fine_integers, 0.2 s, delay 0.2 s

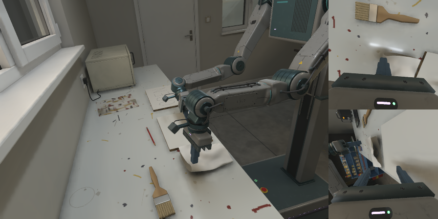R 693 90 78, 0 87 -50, 0 -50 -87, 76. L 778 370 84, 13 1 -99, 12 -99 1, 0. Camera 949 892 565, -15 -88 -45, -97 22 -11
69300,9008,7821,-20953,15,-2,7611,77824,37027,8372,-31276,-1945,-2094,0

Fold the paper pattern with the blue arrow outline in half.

69299,8994,7818,-20955,16,1,7611,76703,36994,7439,-31346,-1677,-1483,0
